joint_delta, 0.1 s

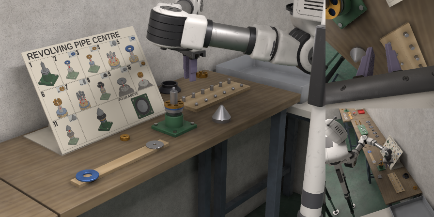R joints -55 101 88 118 80 86 46, 666 -37 988, 0 0 -100, 94 -33 0, 23. Torso joints 678. Base. Camera -402 1193 1524, 65 -67 -37, -72 -69 -2

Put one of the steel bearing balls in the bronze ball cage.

R553469544481548475544497 B500500500
